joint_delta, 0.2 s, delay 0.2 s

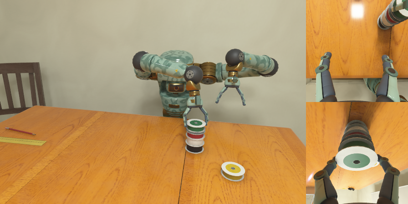R joints 124 -6 -107 65 103 -69 -41, 499 130 861, 31 12 -94, -36 93 0, 62, tips 0 -37 97, 0 36 97. L joints 146 76 -110 126 97 -89 136, 379 253 908, 35 -1 -94, -5 -100 -1, 83, tips 0 50 96, 0 -50 97. Torso joints 188. Camera 1208 133 1197, -92 -21 -34, -22 98 0

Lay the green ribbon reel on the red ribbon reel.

R492501495506491509506485t500513500i500481499 Lt500500500i500500500
